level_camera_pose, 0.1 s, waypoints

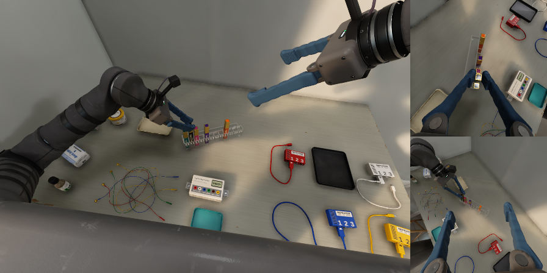R 144 235 313, -44 73 52, 60 -19 78, 124. L -57 484 379, 58 80 16, 28 -1 -96, 15. Camera 635, 0 83 56, 100 0 0
R536559328456573552560481578124 L486621345558580516528499404015

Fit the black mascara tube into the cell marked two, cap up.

L486623345558580517528500404012
